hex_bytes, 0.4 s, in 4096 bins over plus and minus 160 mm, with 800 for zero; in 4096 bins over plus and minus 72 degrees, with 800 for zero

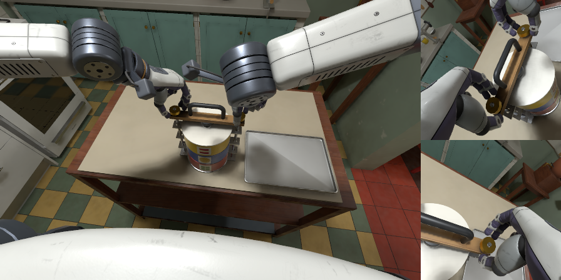R 78 361 323, 0 100 0, 37 0 93, 34, tips 15 22 124, 24 71 126, 6 71 125, -10 40 63, -22 39 56. L -96 360 344, 0 100 0, -74 0 -67, 34, tips 15 -22 125, 24 -71 125, 6 -72 125, -10 -40 65, -21 -39 59. Base. Head 7 56. Camera 603, 0 83 56, 100 0 0

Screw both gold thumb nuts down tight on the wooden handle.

80D7FF80680180B3AFA478008008008008008008008008008018028137FD8008157F87FF80E8018053B7A2A800800800800800800800800800800800800800800800800800800800800
